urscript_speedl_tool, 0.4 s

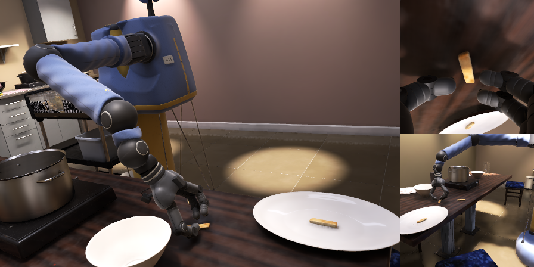R -67 478 765, 51 86 6, 25 -22 94, 30, tips 0 -27 159, 15 26 160, -15 25 160. Camera 1251, -4 29 96, 99 14 0

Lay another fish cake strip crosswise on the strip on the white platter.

speedl(in_tool([0.013, -0.004, 0.021, 0.00, 0.00, 0.00]), a=5)
rq_move(204)
set_thumb([0.000, 0.000, 0.000])
set_index([0.000, 0.000, 0.000])
set_middle([0.000, 0.000, 0.000])
